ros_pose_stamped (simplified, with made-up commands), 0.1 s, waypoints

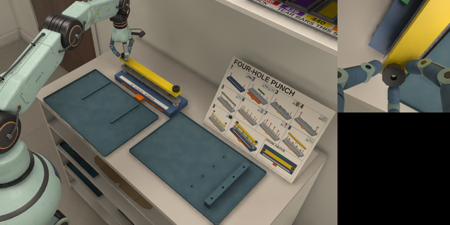R 655 243 129, 1 -1 -100, -100 -9 0, 37, tips 0 -26 147, 23 13 147, -23 13 147. Base. Camera -128 -815 1125, 49 48 -73, 70 -71 0
pose: {position: {x: 0.6553, y: 0.2426, z: 0.1291}, orientation: {x: 0.738, y: -0.675, z: 0.004, w: 0.001}}
gripper: {position: 0.0368}
thumb: {thumb_x: 0.0000, thumb_y: -0.0261, thumb_z: 0.1465}
index: {index_x: 0.0231, index_y: 0.0134, index_z: 0.1466}
middle: {middle_x: -0.0229, middle_y: 0.0132, middle_z: 0.1468}
base: {forward: 0.0000, left: 0.0000, turn_left: 0.000}

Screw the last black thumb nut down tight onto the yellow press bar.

pose: {position: {x: 0.6554, y: 0.2428, z: 0.1295}, orientation: {x: 0.738, y: -0.674, z: 0.004, w: 0.000}}
gripper: {position: 0.0258}
thumb: {thumb_x: 0.0000, thumb_y: -0.0211, thumb_z: 0.1465}
index: {index_x: 0.0191, index_y: 0.0104, index_z: 0.1466}
middle: {middle_x: -0.0179, middle_y: 0.0102, middle_z: 0.1468}
base: {forward: 0.0002, left: 0.0000, turn_left: 0.000}
